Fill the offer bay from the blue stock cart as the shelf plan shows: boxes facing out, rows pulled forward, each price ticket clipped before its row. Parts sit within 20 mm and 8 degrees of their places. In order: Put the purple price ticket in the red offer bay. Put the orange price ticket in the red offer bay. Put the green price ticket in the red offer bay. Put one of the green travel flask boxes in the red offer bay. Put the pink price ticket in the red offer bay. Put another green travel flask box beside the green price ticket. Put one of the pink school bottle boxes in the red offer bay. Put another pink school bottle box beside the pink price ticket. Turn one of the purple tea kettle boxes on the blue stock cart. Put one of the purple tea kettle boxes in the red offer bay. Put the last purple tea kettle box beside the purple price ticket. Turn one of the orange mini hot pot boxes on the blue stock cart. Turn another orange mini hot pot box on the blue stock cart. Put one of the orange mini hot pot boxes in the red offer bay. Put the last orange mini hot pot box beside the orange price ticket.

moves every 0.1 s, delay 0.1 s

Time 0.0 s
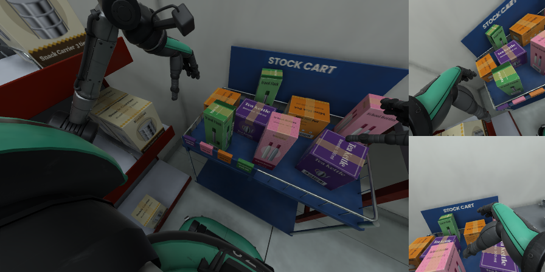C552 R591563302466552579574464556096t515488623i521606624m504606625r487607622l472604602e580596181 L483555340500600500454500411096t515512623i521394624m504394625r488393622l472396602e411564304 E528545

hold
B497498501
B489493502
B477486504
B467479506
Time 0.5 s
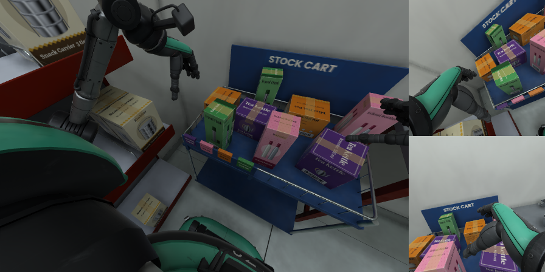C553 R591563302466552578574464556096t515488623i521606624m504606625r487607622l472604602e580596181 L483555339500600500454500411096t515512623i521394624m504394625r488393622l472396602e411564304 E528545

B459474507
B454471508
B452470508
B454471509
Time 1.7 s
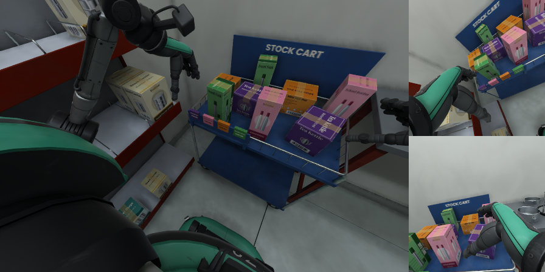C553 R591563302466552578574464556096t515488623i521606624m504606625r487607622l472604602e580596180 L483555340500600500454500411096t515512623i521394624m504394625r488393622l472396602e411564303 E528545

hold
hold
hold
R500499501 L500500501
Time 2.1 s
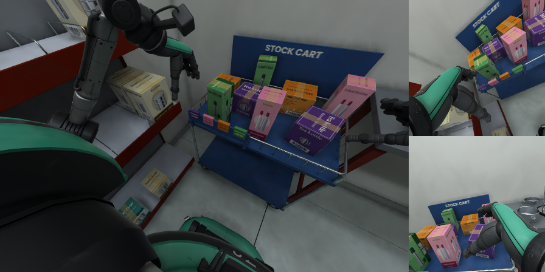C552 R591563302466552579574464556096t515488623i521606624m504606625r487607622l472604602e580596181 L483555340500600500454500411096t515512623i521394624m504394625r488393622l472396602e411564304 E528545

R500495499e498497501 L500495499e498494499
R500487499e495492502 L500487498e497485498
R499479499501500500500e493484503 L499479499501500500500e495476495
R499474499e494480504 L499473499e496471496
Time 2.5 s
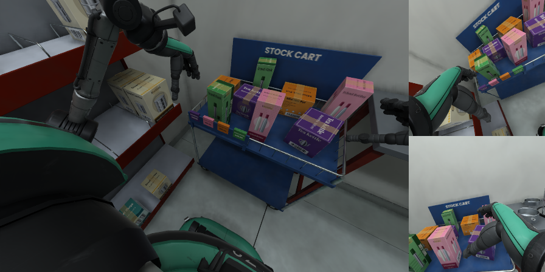C552 R592562303467552579575463556096t515488623i521606624m504606625r487607622l472604602e580598183 L484554340500600500454500411096t515512623i521394624m504394625r488393622l472396602e411564305 E528545

R499471499e496478505 L499471499e498470498
R500473500e497478505 L500472500e499472498
R500476500e496478502 L500476501e498474496
R500479500e496478500 L501479500e497475495
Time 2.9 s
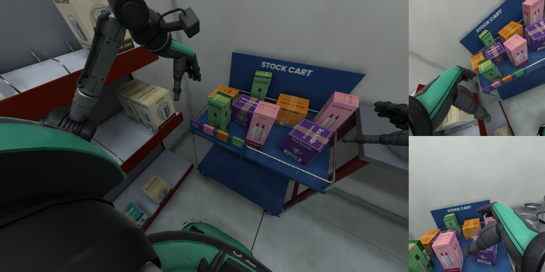C550 R594562306467551579575463555096t515488623i521606624m504606625r487607622l472604602e580600188 L486554344500600501454501411096t515512623i521394624m504394625r488393622l472396602e412563308 E528545

R500479500e496478500 L500479500e497476495
R500478500e496478501 L500478500e498476496
R500478500e496478502 L500478500e499476496
R500479500e496478501 L501479500e498476496
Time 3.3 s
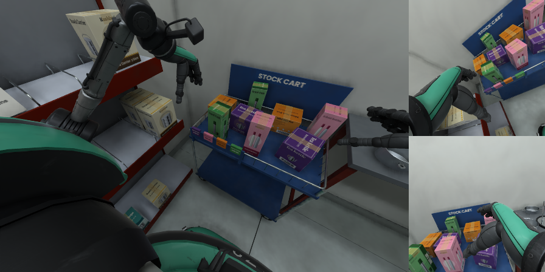C548 R596563309467551579575463555096t515488623i521606624m504606625r487607622l472604602e580601191 L488555347500600501454501411096t515512623i521394624m504394625r488393622l472396602e413563310 E528545

R500480501e496478501 L501479500e498476496
R500481501e495478500 L500481501e498477496
R500485500499500500500e493479498 L500485501e496478494
R500493500e494487498 Le496486495
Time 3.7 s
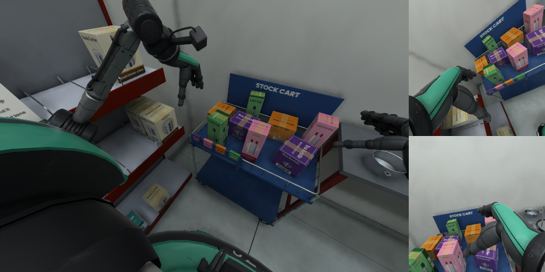C547 R597565312467551579575463555096t515488623i521606624m504606625r487607622l472604602e580602194 L489557350500600501454501411096t515512623i521394624m504394625r488393622l472396602e414563311 E528545

Re496495499 L500498500499500500500
hold
hold
hold
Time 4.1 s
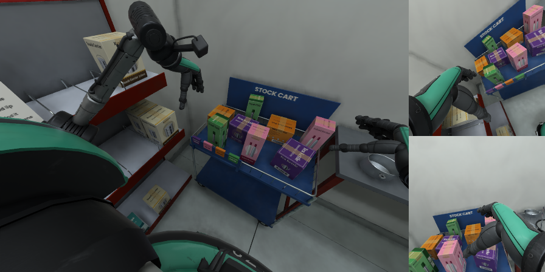C547 R597567312467552579575464556096t515488623i521606624m504606625r487607622l472604602e578602194 L489559350500600500454500411096t515512623i521394624m504394625r488393622l472396602e413563310 E528545

hold
E496499
E476492
E445483
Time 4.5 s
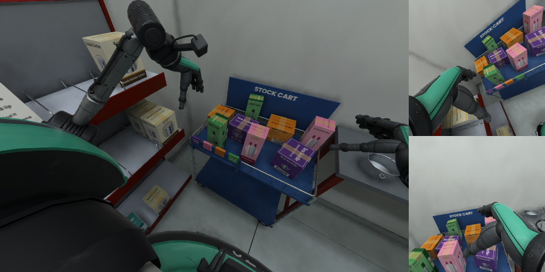C547 R597567313466552578574464556096t515488623i521606624m504606625r487607622l472604602e578602195 L489559350500600500454500411096t515512623i521394624m504394625r488393622l472396602e413563310 E527545

E415473
E400469
E409471
E438480
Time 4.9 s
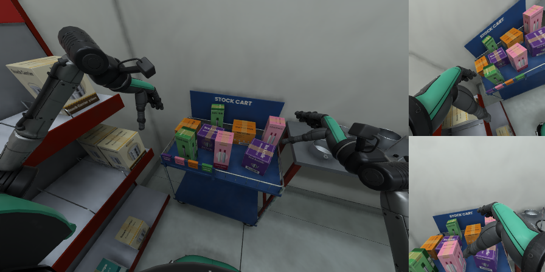C541 R565569337444552564553464576096t515488623i521606624m504606625r487607622l472604602e585604219 L451561339500600500484500401096t515512623i521394624m504394625r488393622l472396602e392565277 E509539

hold
hold
hold
hold
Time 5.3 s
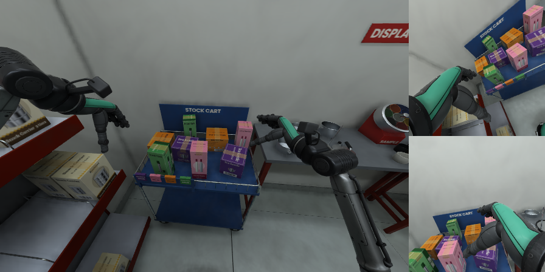C538 R547570346434552554540464584096t515488623i521606624m504606625r487607622l472604602e585605233 L434562330500600500500500400096t515512623i521394624m504394625r488393622l472396602e385566259 E500536

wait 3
Rr500499500
Ri501500500m501500500r500480501l501492504
Ri502500500m502500500r501448487l503463506
Rr502437457l507439486
Ri502500500r502457447l506445457
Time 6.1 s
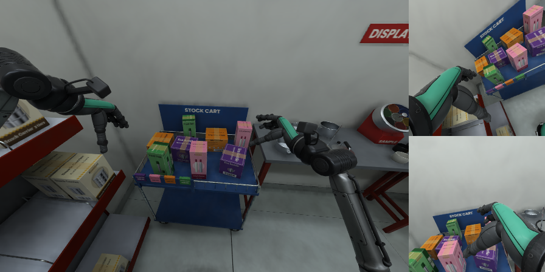C538 R547570346434552554540464584096t515488623i522605624m505606625r488569617l473580609e585605233 L434562329500600500500500400096t515512623i521394624m504394625r488393622l472396602e385566258 E500536

Rr502485460l504473453
Rr501498486l501496471
Rr500500498l500501493
R501501501t500502501i500494501m500497500r500500497l501500497 L500502500
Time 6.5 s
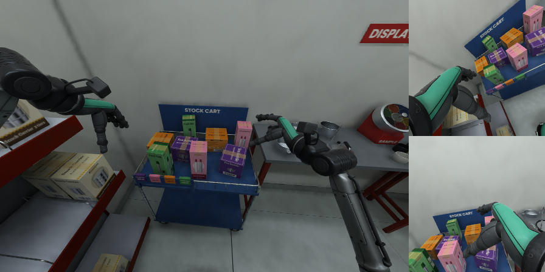C538 R547570346434552554540464584096t515488623i524605624m506606625r490539569l479539562e585605233 L434562329500600500500500400096t515512623i521394624m504394625r488393622l472396602e385566258 E500536

R504508505498502499500t500508501i500489501m500492500l500500498 L502512500500498500500e494495493
R508516511496505498500t500511501i500486501m500488500 L505525501499495499500e492496488
R512526519494509496500t500512501i500488500m500488500 L508540501498492498500
R515532524493511495500t500512500i500489500m500488500 L510549502497491497500
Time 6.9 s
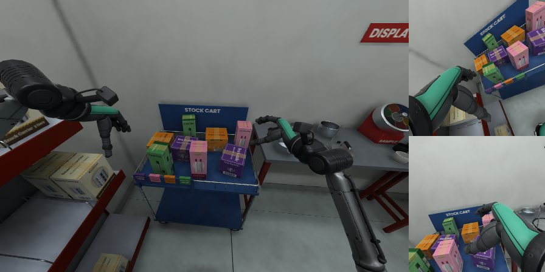C538 R549574349437555555543466584082t515497624i524592626m506597625r490540566l479539560e584606234 L435569330501600499505499400096t515512623i521394624m504394625r488393622l472396602e383565256 E500536

R517538527491512495500t500512500i500489500m500488500 L510556500497491497500
R518539527491512496500t500512500i500489500m500488500 L508557499497490498500
R517536526491512496500t500512500i500489500m500488500 L507557496498490498500
R515533523492511496500t500511500i500495500m500488500 L507557494498491498500e506521483
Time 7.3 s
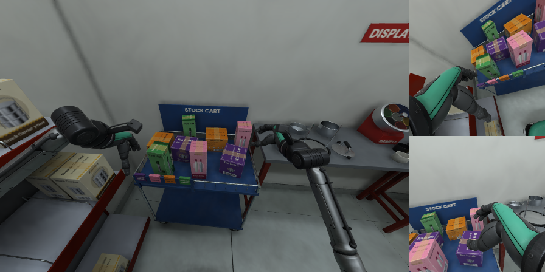C538 R556590360450565557554472579054t515511625i524579626m506582625r490540566l479539560e579607238 L438591330504600495518495402096t515512623i521394624m504394625r488393622l472396602e384571251 E500536

R512525518493509497500t500509500i500494500m501495500 L505557491498491497500e507521481
R508517513495506498500t500502500m501495500 L504557489498491497500e506518480
R504508506t500503500m500498500 L502557486498491498500
R501502502i500498499m500497499 L501556484499492498500
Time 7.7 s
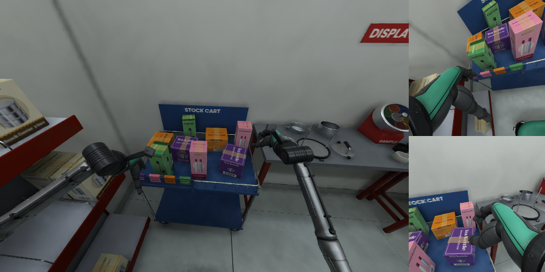C538 R561599366458572556562477575037t515520625i524572626m507573625r490540566l479539560e575607244 L440614326509599493530491405096t515512623i521394624m504394625r488393622l472396602e387579244 E500536

R500500500500501500500t500510498i499495499m500495499r500501498l500501498 L500555481499493498500
R500500500t500501500i500499500m500499500r500501500l501500500 L498554479499493498500
Ri500502500l500500501 L497553477498493498500
Rm500502501r500500501 L496552474498492498500
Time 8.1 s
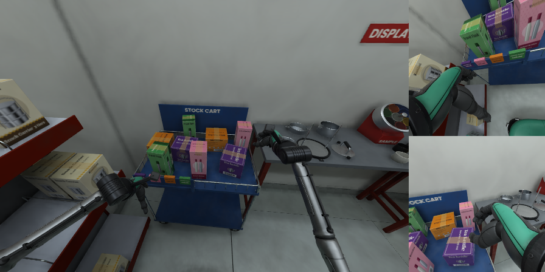C538 R561600367459572556562477575029t515525624i523569625m506569625r490540566l479539559e574607244 L440636319512599492539488409096t515512623i521394624m504394625r488393622l472396602e388583235 E500536

Ri500502500 L495550471499493498500
Rm500501500 L495549469499493498500e501501477
R500499499 L493548468499493498500
L494546466499493497500
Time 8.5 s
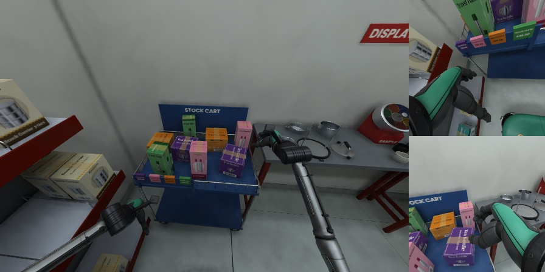C538 R561600367459572556562477575034t515522625i524571625m506571625r490540566l478539560e574607244 L438657307516598492547485413096t515512623i521394624m504394625r488393622l472396602e389585226 E500536

L494545464499493497500
L494544462499493498500
L494543461499492498500
L495542460499491497500
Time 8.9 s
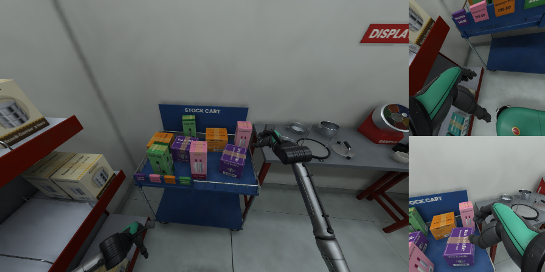C538 R561600367459572556562477575034t515522625i524571625m506571625r490540566l478539560e574607244 L436675293520598492554482418096t515512623i521394624m504394625r488393622l472396602e391586216 E500536

L496541459499491497500e511505478
L497541458499490497500e513506478
L499539459499489497500e517508478
L501536461499489496500e520508478
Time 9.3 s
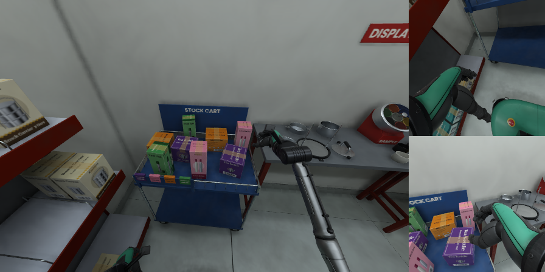C538 R561600367459572556562477575034t515522625i524571625m506571625r490540566l478539560e574607244 L434691276526596494564478426096t515512623i521394624m504394625r488393622l472396602e396588207 E500536

L502528470500491497500e517507483
L502519479500493498500
L502510490
hold
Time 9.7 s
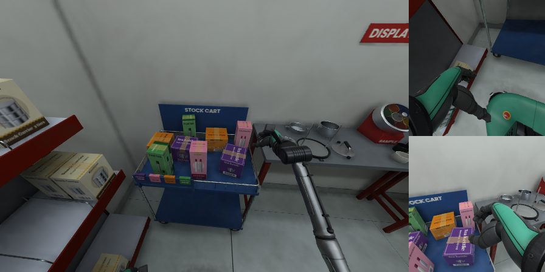C538 R561599367459572556562477575034t515522625i524571625m506571625r490540566l478539560e574607244 L435702265530595496571475434096t515512623i521394624m504394625r488393622l472396602e402591200 E500536

L500500500
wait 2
B500500502
B500500508
B500501518
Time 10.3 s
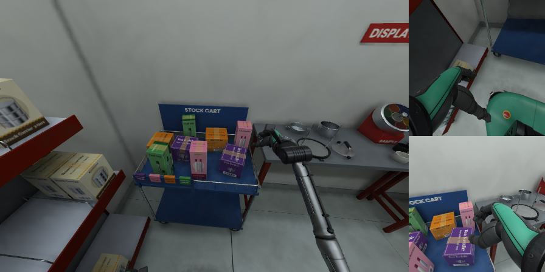C538 R561599367459572556562477575034t515522625i524571625m506571625r490540566l478539560e574607244 L435702265530595496571475434096t515512623i521394624m504394625r488393622l472396602e403591200 E500536

B501501528
B501502538
B502502547
B502503555
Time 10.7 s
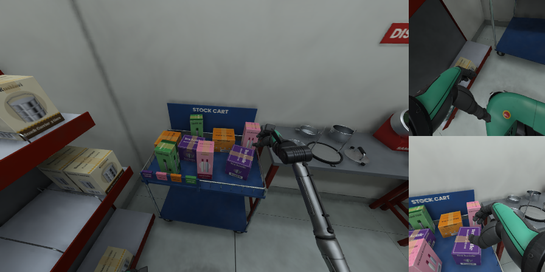C538 R561599367459572556562477575034t515522625i524571625m506571625r490540566l478539560e574607244 L435702265530595496571475434096t515512623i521394624m504394625r488393622l472396602e403591200 E500536

B502503563
B502504570
B502504576
B502504581
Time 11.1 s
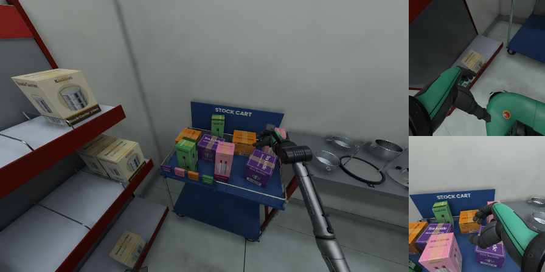C538 R561599367459572556562477575034t515522625i524571625m506571625r490540566l478539560e574607244 L435702265530595496571475434096t515512623i521394624m504394625r488393622l472396602e403591200 E500536

B502504585
B503504587
B503505588
B503505589
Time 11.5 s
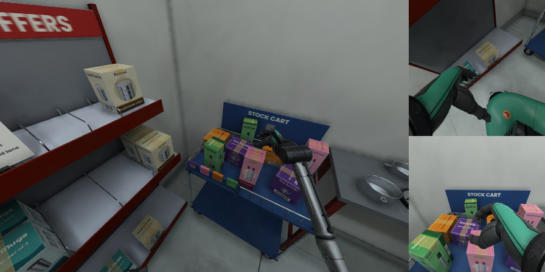C538 R561599367459572556562477575034t515522625i524571625m506571625r490540566l478539560e574607244 L435702265530595496571475434096t515512623i521394624m504394625r488393622l472396602e403591200 E500536

B503505589
B503504586
B502504583
B502504578
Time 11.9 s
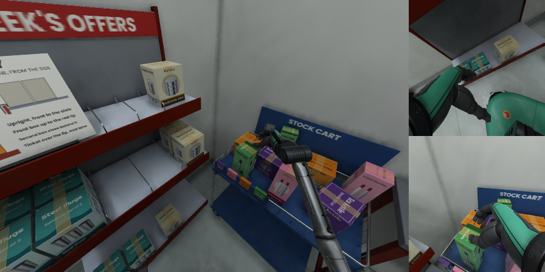C538 R561599367459572556562477575034t515522625i524571625m506571625r490540566l478539560e574607244 L435702265530595496571475434096t515512623i521394624m504394625r488393622l472396602e403591200 E500536

B502504573
B502503566
B502503560
B502502551
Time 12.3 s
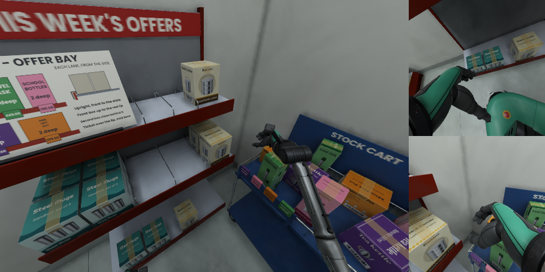C538 R561599367459572556562477575034t515522625i524571625m506571625r490540566l478539560e574607244 L435702265530595496571475434096t515512623i521394624m504394625r488393622l472396602e403591200 E500536

B502502542
B501501532
B501502523
B500501513
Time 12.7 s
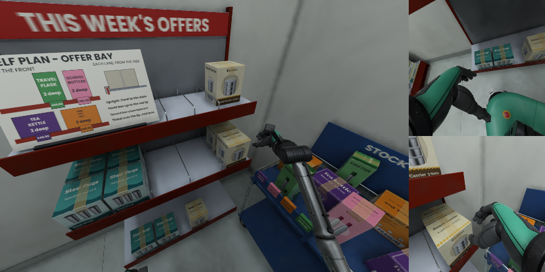C538 R561599367459572556562477575034t515522625i524571625m506571625r490540566l478539560e574607244 L435702265530595496571475434096t515512623i521394624m504394625r488393622l472396602e403591200 E500536

hold
hold
hold
hold
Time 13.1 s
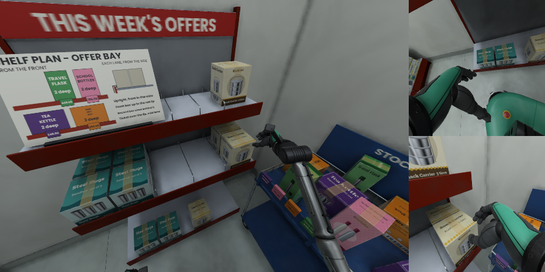C538 R561599367459572556562477575034t515522625i524571625m506571625r490540566l478539560e574607244 L435702265530595496571475434096t515512623i521394624m504394625r488393622l472396602e403591200 E500536

hold
hold
R505509498498503499500
R512520496495507499500
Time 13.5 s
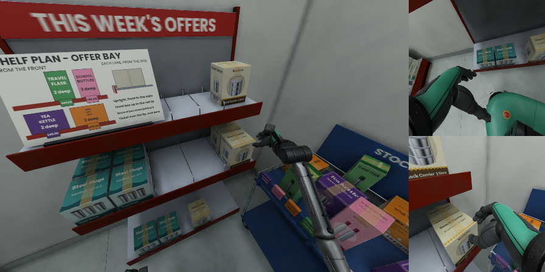C538 R561599367459572556562477575034t515522625i524571625m506571625r490540566l478539560e574607244 L435702265530595496571475434096t515512623i521394624m504394625r488393622l472396602e403591200 E500536

R518533493491511499500
R522539492489513498500e500501494
R524544492488514498500e505500495
R526545492488515498500e502500498
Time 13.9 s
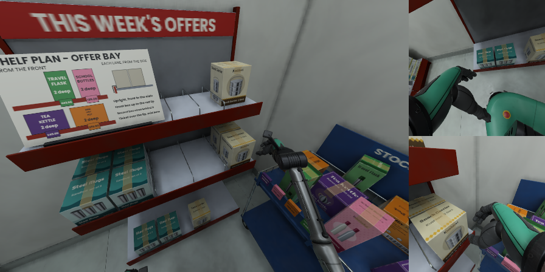C538 R569613364469579553573484567034t515522625i524571625m506571625r490540566l478539560e572608242 L435702265530595496571475434096t515512623i521394624m504394625r488393622l472396602e403591200 E500536

R525546492488515500500e494502500
R525545492488515500500e497500503
R524543492488514501500e505498506
R523539493489513501500e506497507
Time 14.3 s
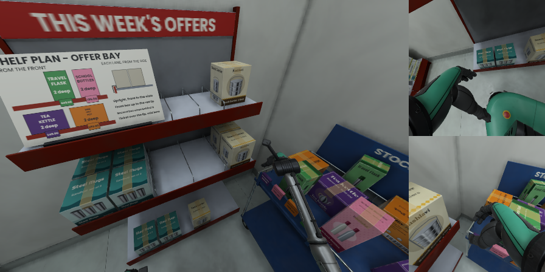C538 R580632360479587544585494552034t515522625i524571625m506571625r490540566l478539560e572609242 L435702265530595496571475434096t515512623i521394624m504394625r488393622l472396602e403591200 E500536

R519532494492511501500e501498507
R513521496494508500500
R506511498
hold
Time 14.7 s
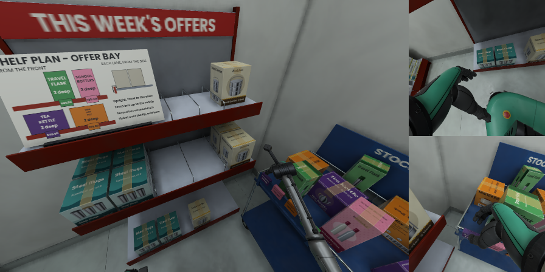C538 R587643358483591538591500540034t515522625i524571625m506571625r490540566l478539560e573608244 L435702265530595496571475434096t515512623i521394624m504394625r488393622l472396602e403591200 E500536

hold
hold
hold
R500507500
R499515501500501500500
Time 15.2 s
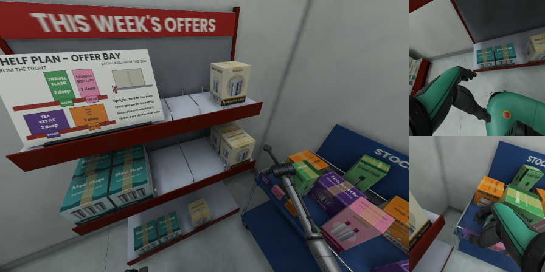C538 R587644358484591537591500540034t515522625i524571625m506571625r490540566l478539560e573608244 L435702265530595496571475434096t515512623i521394624m504394625r488393622l472396602e403591200 E500536

R499521501
R498521501
R499519501
R499516501
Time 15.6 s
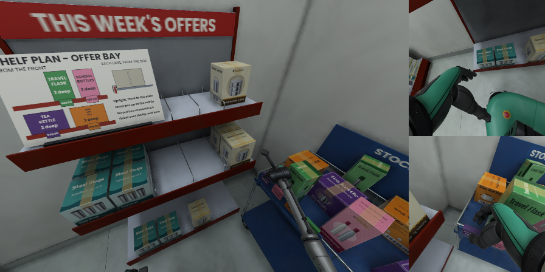C538 R587652358484591537592500540034t515522625i524571625m506571625r490540566l478539560e571608245 L435702265530595496571475434096t515512623i521394624m504394625r488393622l472396602e403591200 E500536

R500513501
R499511501
hold
hold
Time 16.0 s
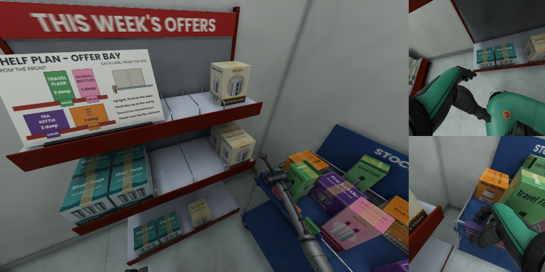C538 R586657359484591537592500540034t515522625i524571625m506571625r490540566l478539560e570608245 L435702265530595496571475434096t515512623i521394624m504394625r488393622l472396602e403591200 E500536

R500500500
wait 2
Rt500506500i500496500m500495500
hold
Ri500496500m500495500
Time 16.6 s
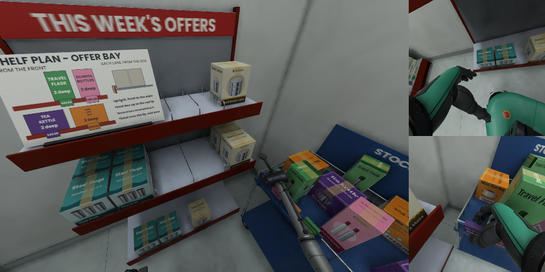C538 R586657359484591537592500539029t515525625i524570625m506569625r490540566l478539560e570608246 L435702265530595496571475434096t515512623i521394624m504394625r488393622l472396602e403591200 E500536

Rt500505500i500496500m500495500
Rt500504500i500496500m500495500
Rt500504500i500496500m500495500
Rt500505500i500496500m500495500
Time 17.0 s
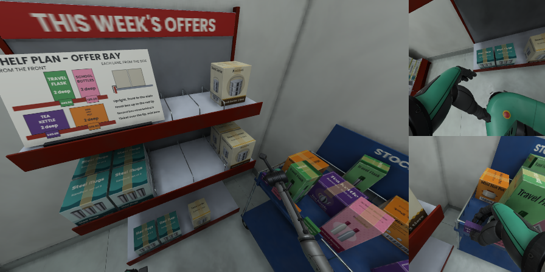C538 R586657359484591537592500539018t515531625i524565625m506563625r490540566l478539560e570608246 L435702265530595496571475434096t515512623i521394624m504394625r488393622l472396602e403591200 E500536

Rt500505500i500496500m500495500
Rt500505500i500496500m500495500
Rt500500499i500495500m500500499
Ri500495500
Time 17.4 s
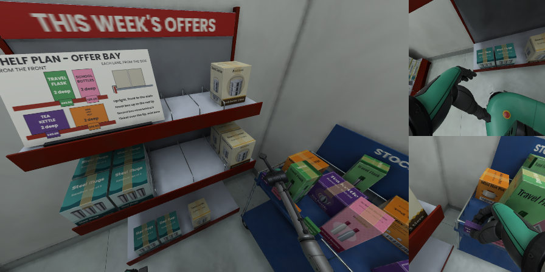C538 R586657359484591537592500539011t515533625i524560625m507559626r490540566l478539560e570608246 L435702265530595496571475434096t515512623i521394624m504394625r488393622l472396602e403591200 E500536

Rt500510497i499497499m500495498r500500499l501500499
Rt501520494i499495498m499490497r500500497l501500497
Rt502526491i498492496m499488495
R500495500t502523492r500500497l501500497
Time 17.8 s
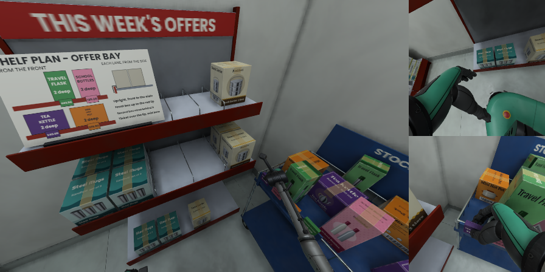C538 R586657359484591537592500539009t515535624i524559626m506559626r490540564l479539558e570608246 L435702265530595496571475434096t515512623i521394624m504394625r488393622l472396602e403591200 E500536

R500487500i498490496r500500497l501500497
R500479500r500500497
R500475500r500500497l500500498
R491475498500496500500m499488495r500500497l500500498e506500496
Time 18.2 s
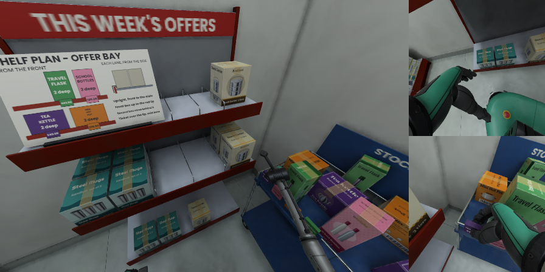C538 R586652359484591537592500539009t515535624i523559625m506559625r490540561l479539555e570608245 L435702265530595496571475434096t515512623i521394624m504394625r488393622l472396602e403591200 E500536

R476475493500490500500
R461480486500485500500r500501497l500501498
R452486481500482500500
R448493479500481500500
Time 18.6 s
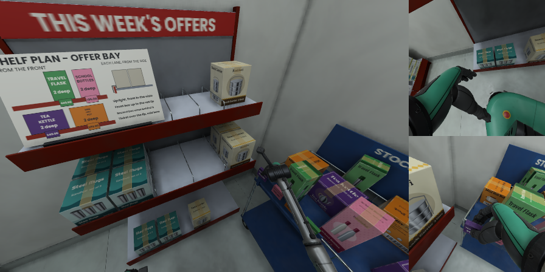C538 R575643355479591535585500552009t515535624i523559625m506559626r491541558l479540553e572608241 L435702265530595496571475434096t515512623i521394624m504394625r488393622l472396602e403591200 E500536

R446496479500481501500e502502480
R446498479500480501500m500488494r499501499l500501499
R446499479500480501500
R446500480500480500500
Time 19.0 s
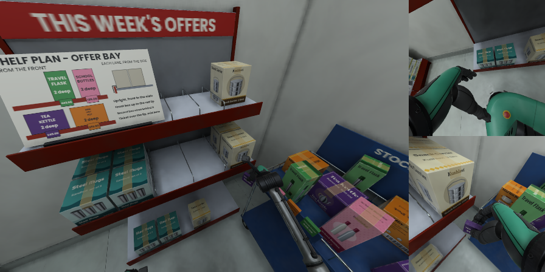C538 R554641346471591528568500573009t515535624i523559625m506558626r490541557l479541552e572610233 L435702265530595496571475434096t515512623i521394624m504394625r488393622l472396602e403591200 E500536

R445501480500480500500
R445501481500480500500t501522492r500502499l500501500
R445502481500480501500e501500499
R445502483500480501500e501500504
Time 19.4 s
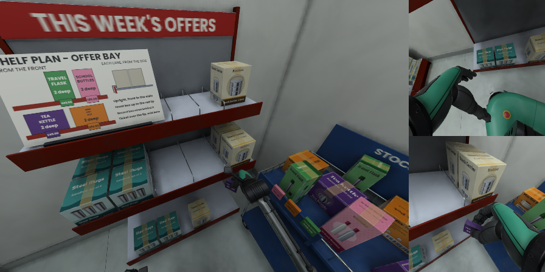C538 R531642338465592519546499589009t516535625i523559625m507558626r490543556l478542551e571610229 L435702265530595496571475434096t515512623i521394624m504394625r488393622l472396602e403591200 E500536

R445502484500479501500
R445502486500479500500
R446503487500479500500
R447503490500480500500
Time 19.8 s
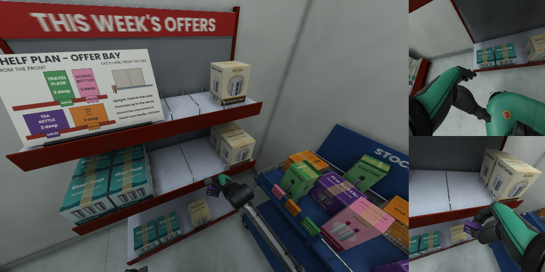C538 R509643331461592508519499598009t516535625i523559625m507558626r490543556l478542551e570610232 L435702265530595496571475434096t515512623i521394624m504394625r488393622l472396602e403591200 E500536

R448503492500480501500e492498523
R449503495500479501500e498495533
R452503499500479500500e499492539
R455503504500480500500e498488546
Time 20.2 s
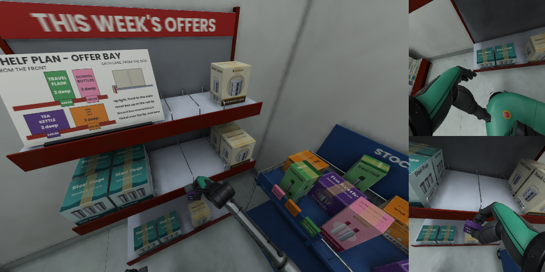C538 R488645328460592497491500600009t516535625i523559625m507558626r490543556l478542551e567609241 L435702265530595496571475434096t515512623i521394624m504394625r488393622l472396602e403591200 E500536

R457502510500480501500e491486546
R465502515500482501500e487486540
R475501516500486501500
R486500512500492500500t501521492i499491497m499487493
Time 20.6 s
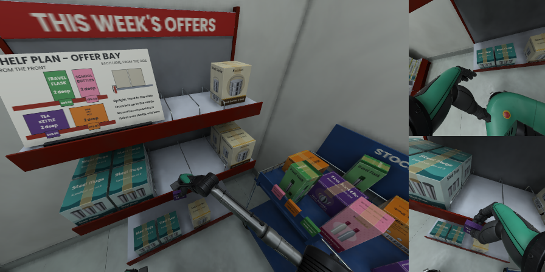C538 R472646331462592486465500594009t516535625i523559625m507558626r490543556l478542551e564605257 L435702265530595496571475434096t515512623i521394624m504394625r488393622l472396602e403591200 E500536

R494500506
R499500502
R501499501500500501500
hold
